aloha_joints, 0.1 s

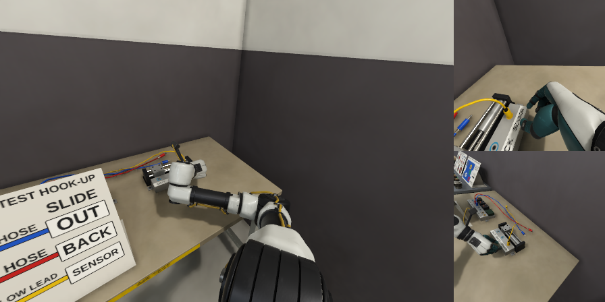R joints -1 58 108 2 -94 148, 424 -610 80, 62 -36 -70, -51 -86 -1, 12, tips 16 28 124, 15 66 125, 6 44 74, -10 40 66, -21 39 60. Torso joints 300. Base. Head -67 29. Camera 61 -89 562, 30 -80 -52, -92 -38 6
[-0.026, 1.019, 1.889, 0.040, -1.644, 2.577, 0.13, 0.016, 0.028, 0.124, 0.015, 0.066, 0.125, 0.006, 0.044, 0.074, -0.010, 0.040, 0.066, -0.021, 0.039, 0.060, 0.300, 0.000, 0.000, 0.000, -1.176, 0.512]

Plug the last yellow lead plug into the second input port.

[-0.029, 1.031, 1.908, 0.053, -1.644, 2.577, 0.14, 0.015, 0.026, 0.124, 0.015, 0.067, 0.125, 0.006, 0.044, 0.073, -0.010, 0.040, 0.066, -0.021, 0.039, 0.060, 0.300, 0.000, 0.000, 0.000, -1.174, 0.512]
